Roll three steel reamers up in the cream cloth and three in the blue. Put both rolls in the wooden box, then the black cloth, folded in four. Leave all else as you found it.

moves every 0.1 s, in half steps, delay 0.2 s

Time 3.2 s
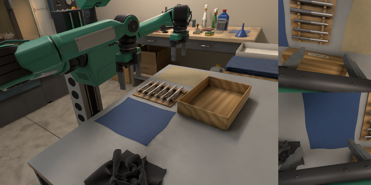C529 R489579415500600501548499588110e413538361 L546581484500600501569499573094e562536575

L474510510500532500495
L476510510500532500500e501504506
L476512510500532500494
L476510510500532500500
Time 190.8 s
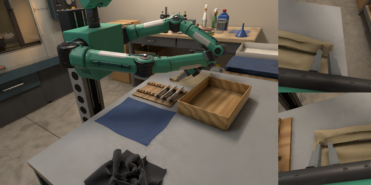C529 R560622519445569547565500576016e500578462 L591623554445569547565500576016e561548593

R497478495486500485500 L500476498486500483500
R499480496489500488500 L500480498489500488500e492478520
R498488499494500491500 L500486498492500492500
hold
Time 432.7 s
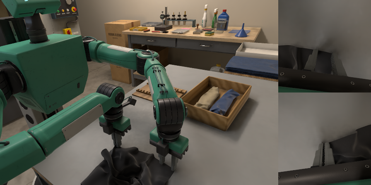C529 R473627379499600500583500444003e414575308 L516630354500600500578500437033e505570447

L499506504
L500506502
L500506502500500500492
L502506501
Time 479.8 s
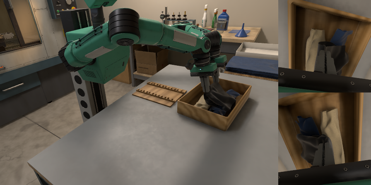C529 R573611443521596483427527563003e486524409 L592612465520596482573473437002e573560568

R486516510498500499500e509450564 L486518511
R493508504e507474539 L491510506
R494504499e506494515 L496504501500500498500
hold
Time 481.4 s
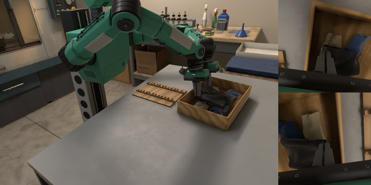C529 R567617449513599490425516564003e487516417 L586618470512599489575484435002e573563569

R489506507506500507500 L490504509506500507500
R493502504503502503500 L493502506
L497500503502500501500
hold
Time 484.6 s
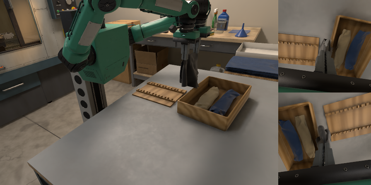C529 R551573462501600500424501565003e471498417 L570575484500600499575499434002e571542575

hold
hold
hold
R498498499
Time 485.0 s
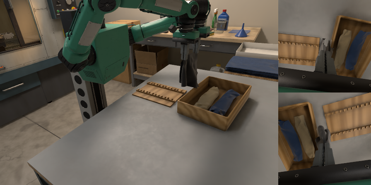C529 R551573463500600500424500565003e471498417 L570575484500600499576500434002e571542575

R497498497 L498498499
hold
hold
hold
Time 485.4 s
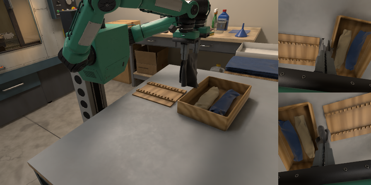C529 R551573462500600500424500565003e471498417 L570575484500600499576500434002e571542575

hold
hold
hold
hold
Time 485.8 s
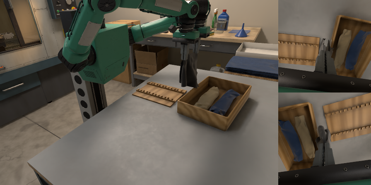C529 R551573462500600500424500565003e471498417 L570575484500600499576500434002e571542575

hold
hold
hold
hold
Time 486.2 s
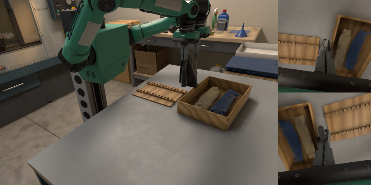C529 R551573462500600500424500565003e471498417 L570575484500600499576500434002e571542575

hold
R492492500 L494492501e498490500
R486486501 L488484503e494476501
R476474504 L476474504e492470502
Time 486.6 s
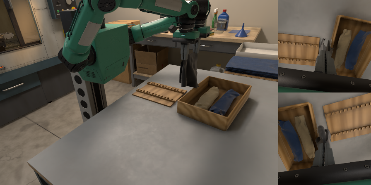C529 R551573462500600500424500565003e470498417 L570575484500600499576500434002e571541575

R468464503 L466464506e492472500
R460456505 L460454505e491470496
R456450506 L456450506e489468496
R454450505500498500500 L452450507e482450500
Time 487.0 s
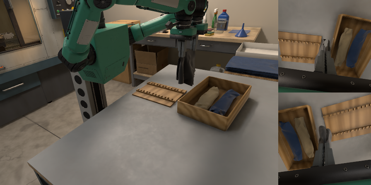C529 R546567463501600500424501565003e465494416 L565569485500600499576499435002e569534576

R454452505 L450450506500498500500e480448501
R451450503500496500500 L450450506500496500500e483460498
R453452503 L450452506500494502500e486470493
R453452503500496502500 L448452506500494502500
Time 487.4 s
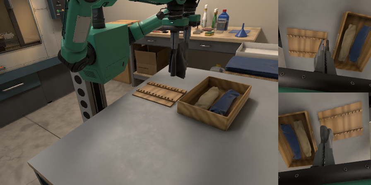C529 R536557464501600500424501564003e456490414 L555558486501600499576499435002e565524576

R453454503500494502500 L450454508
R457456502 L454458507502496500500e479460499
R464464502500496500500 L460462505e472450505
R472474503 L470472505500498500500e480466503
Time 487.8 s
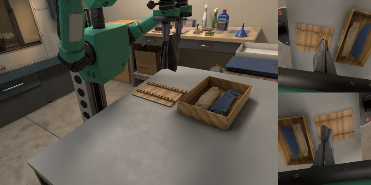C529 R527547464501600500421501561003e447487412 L545548487500600499579500438002e561516576

R482484502 L482484502
R494492501 L492494502500498502500
hold
R498498500
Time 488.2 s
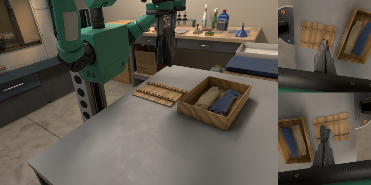C529 R522542465501600500420501560003e444486412 L540544488500600500580500439002e558512576

hold
hold
hold
hold
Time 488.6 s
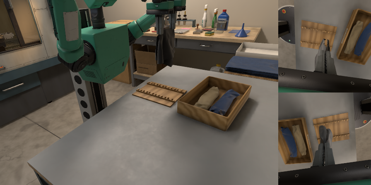C529 R522542464501600500420501560003e444486412 L539543488500600500580500440002e558512576

hold
hold
B500497500
B499489500
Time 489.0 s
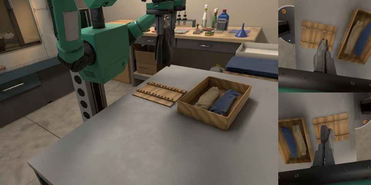C529 R522542464501600500420501560003e444486412 L540544488500600500580500440002e558512576

B497479500
B495468500
B494458499
B494450499
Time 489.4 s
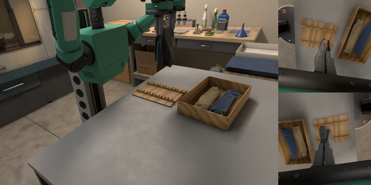C529 R518542458501600499420501560003e439486405 L535544482499600499580500440002e553512569

L498498499 B493443499
B492438499
B491435499
B491433499
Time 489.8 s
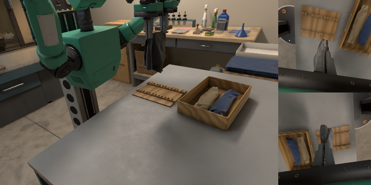C529 R505542441501600500420501561003e425486386 L523544464499600500580500440002e539512549

B492433499
B492435499
B492438499
B493445499
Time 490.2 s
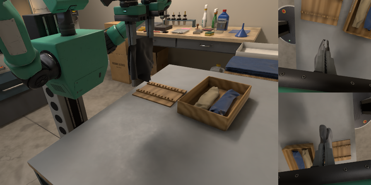C529 R486542414501600500421501561003e407486362 L504543437500600500580500439002e523512525

B494452499
B494460499
B496470499
B497480500
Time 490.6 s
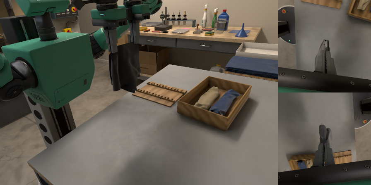C529 R473542396501600500421501561003e394486345 L491543419500600500579500439002e510512508

B499491500
hold
hold
hold
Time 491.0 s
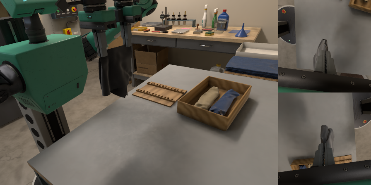C529 R470542392501600500421501561003e391486340 L487543415500600500579500439002e507512503

hold
R496498499
hold
hold
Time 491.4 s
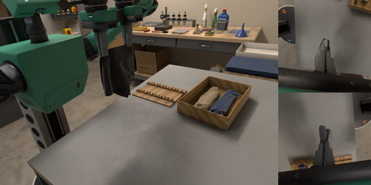C529 R470542392501600500421501561003e391486340 L488543415500600500579500439002e507512503

hold
hold
hold
hold
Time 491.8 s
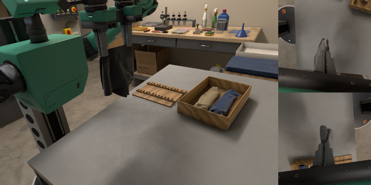C529 R470542392501600500421501561003e391486340 L488543415500600500579500439002e507512503

hold
hold
hold
hold
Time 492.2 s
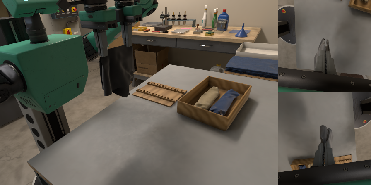C529 R470542392501600500421501561003e391486340 L488543415500600500579500439002e507512503

hold
hold
hold
hold
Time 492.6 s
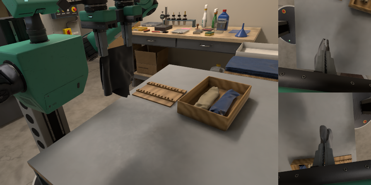C529 R470542392501600500421501561003e391486340 L488543415500600500579500439002e507512503

R498498500500500500510
R498498500500500500504
R498498500500500500510
hold
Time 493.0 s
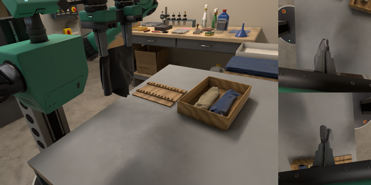C529 R470542392501600500421501561013e391486340 L488543415500600500579500439002e507512503

hold
hold
R496498499500500500514
R492498494
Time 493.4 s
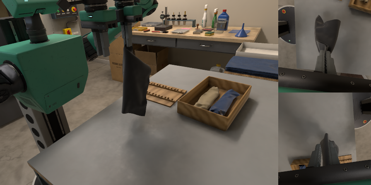C529 R470542392501600500421501561017e391486340 L488543415500600500579500439002e507512503

R488494482500500500506
R481490472
R474490461
R469494454
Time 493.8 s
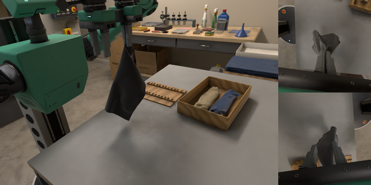C529 R469541389501600500421501561037e389486338 L488543415500600500579500439002e507512503

R465502447
R461510441 L496498499500496500500
R459520438 L495498497500492500500
R456526434 L492498494500488500500
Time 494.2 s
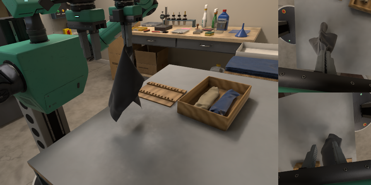C529 R461542377501600500421501561037e380490330 L488543415500600500580500440002e507511503

R456528434 L487498491500482500500
R455530433 L485498489500474500500
R456530434500500500497e448538463 L483498488500470500500
R456530434500500500497 L483498488500468500500
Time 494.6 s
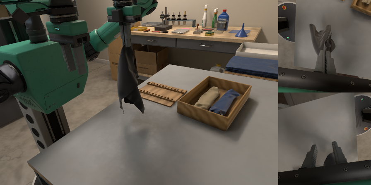C529 R452548362501600500421501561037e368498320 L486543413500600500587500452002e506510502

R459526440 L483496488500468500500
R465522447 L482496486499468502500e487482487
R472518459e477542471 L482498486499468502500e485480487
R481512474e490538476 L483498488500468500500
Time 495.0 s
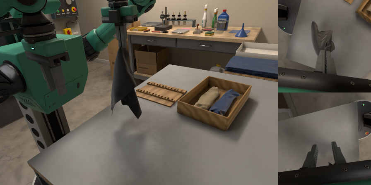C529 R445554350501600500421501561034e357507313 L483543410500600500596500471002e503506499

R489506486e499524486 L483498488500468500500
L483496488500468500500
L483496490498468500500
L483498488498468500500
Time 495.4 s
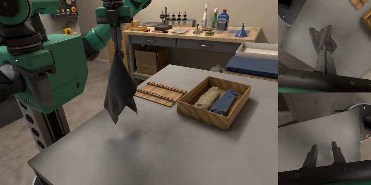C529 R441556344501600500421501561034e354513309 L479543406499600500600501495002e500502496

L483498488500468500500
L482496486500468500500
L482496486500468500500e482482486
L483498488500468500500e480482486
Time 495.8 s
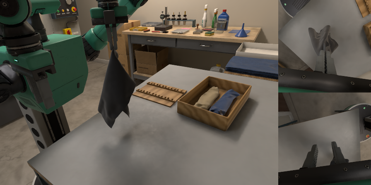C529 R441556344501600500421501561034e355513309 L475543403500600500598500522002e497499493

L483498490498468500500e483484488
L483498488499468502500e484486485
L483496488500470502500
L483496488500468500500
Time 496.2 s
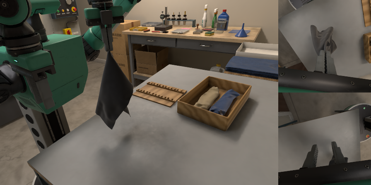C529 R441556344501600500421501561034e355513309 L472543400500600500591501542002e493495490

L483498488500468500500
L483498488500468500500
L483496488498470500500
L483496488498470500500e476484485
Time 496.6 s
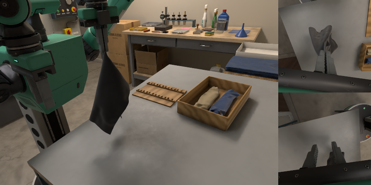C529 R441556344501600500421501561034e355513309 L468542396499600500576500564002e489492487

L485498489500472500500
L487498491500476500500
L490498494500484500500
L493498497498490500500
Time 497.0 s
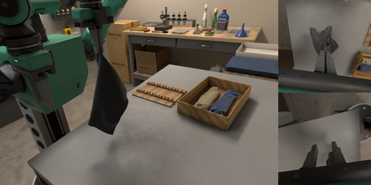C529 R441556344501600500421501561034e355513309 L465542393500600500563500578002e484489485

L496498501498494500500
hold
hold
hold
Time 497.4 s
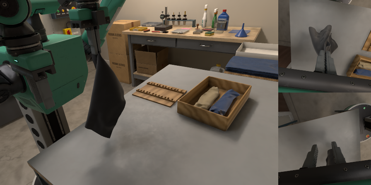C529 R441556344501600500421501561034e355513309 L464542392499600499557501582002e483488484

hold
R501498504 L499498504
hold
hold
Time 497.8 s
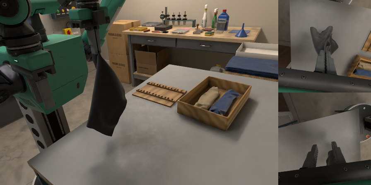C529 R441556344501600500421501561034e355513309 L464542392499600499557501582002e483488484

R499498504 L499498504
hold
hold
hold
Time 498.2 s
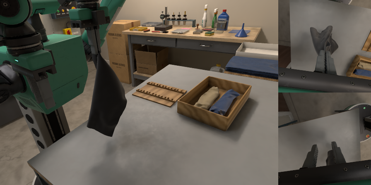C529 R441556344501600500421501561034e355513309 L464542392499600499557501582002e483488484

hold
hold
hold
hold
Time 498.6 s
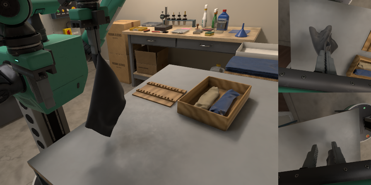C529 R441556344501600500421501561034e355513309 L464542392499600499557501582002e483488484

hold
hold
hold
hold
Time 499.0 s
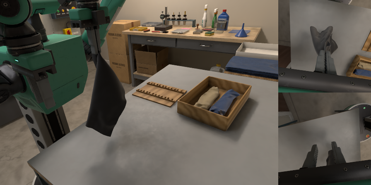C529 R441556344501600500421501561034e355513309 L464542392499600499557501582002e483488484

hold
L500504502
L500512502
L500526502
L502538501e508508492
L510548498e512512489
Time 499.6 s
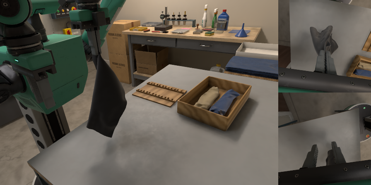C529 R441556344501600500421501561034e355513309 L464545392499600499557501582002e484489484

L515554492e517518484
L523558486e519524477
L530558480
L534556478
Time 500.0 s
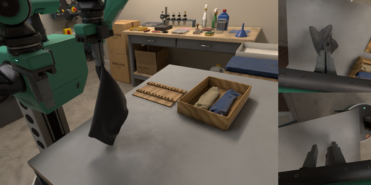C529 R441556344501600500421501561034e355513309 L467555391499600500558501582002e487492481

L537554475
L541554474e517530467
L543556471
L543556471
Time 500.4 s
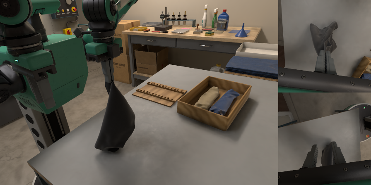C529 R441556344501600500421501561034e355513309 L476569384499600500558501582002e492499475

L543556471
L545556473
L543556473e514538464
L543556471e510538463
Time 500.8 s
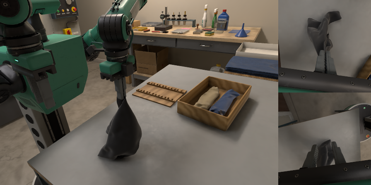C529 R441556344501600500421501561034e355513309 L485582377499600500558501582002e496507469

L543554471e512542462
L543556471
L543554473
L541556474
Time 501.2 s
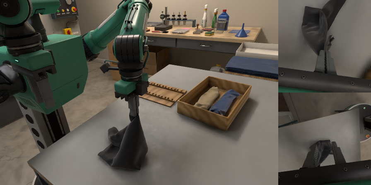C529 R441556344501600500421501561034e355513309 L494593371499600500558501582002e499516462

L541554472
L539556472e501548463
L539556474
L539554474500498498500
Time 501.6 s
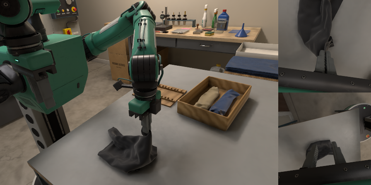C529 R441556344501600500421501561034e355513309 L504607364499600500558501582002e501526455

L538552477
L534548480
L530544480
L525536484
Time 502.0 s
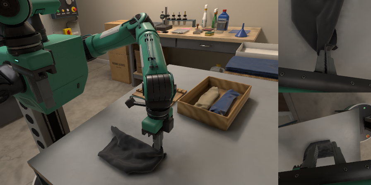C529 R441556344501600500421501561034e355513309 L511617359499600500557500582002e501537448

L520528487e492532475
L515518492e492520483
L507512496
hold
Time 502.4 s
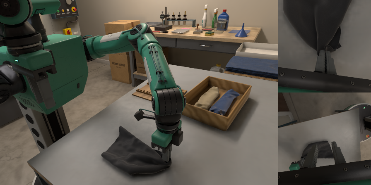C529 R441556344501600500421501561034e355513309 L516625355499600500557501582002e500544444

L500500502500500500500
hold
hold
hold
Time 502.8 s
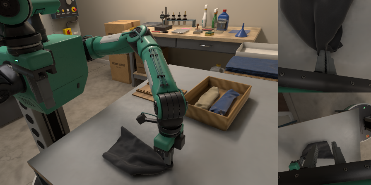C529 R441556344501600500421501561034e355513309 L517626355499600500557500582002e500544443

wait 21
R501498504500496500500 L499498502500500500510
R501500504500492500500 L499498502500500500508
R499502504500486500500 L499500502
R499502506500480500500 L500500502500500500509
